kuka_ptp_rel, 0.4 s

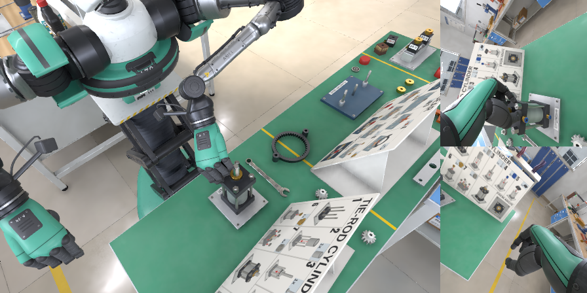R joints 90 102 -73 129 83 -64 25, 418 -366 213, -2 0 -100, 100 9 -2, 11, tips 15 28 124, 15 65 126, 7 44 74, -10 40 66, -21 39 60. L joints 114 26 -107 119 54 -67 53, 462 -26 154, 26 26 -93, -72 70 0, 9, tips 15 -30 124, 16 -64 125, 6 -44 72, -10 -39 64, -21 -39 59. Torso joints 236. Base. Camera 756 -223 733, -50 34 -80, 65 76 -8

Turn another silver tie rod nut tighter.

R: PTP_REL {A1 0.04, A2 -0.11, A3 0.09, A4 0.09, A5 -0.08, A6 -0.16, A7 0.18}
R: GRIP(10.9)
L: PTP_REL {A1 -2.01, A2 -9.82, A3 2.46, A4 -7.84, A5 4.29, A6 -18.72, A7 19.18}
L: GRIP(9.2)
L: SET_middle({middle_x 0.0, middle_y -0.3, middle_z 1.6})
L: SET_ring({ring_x 0.0, ring_y -1.0, ring_z 0.0})
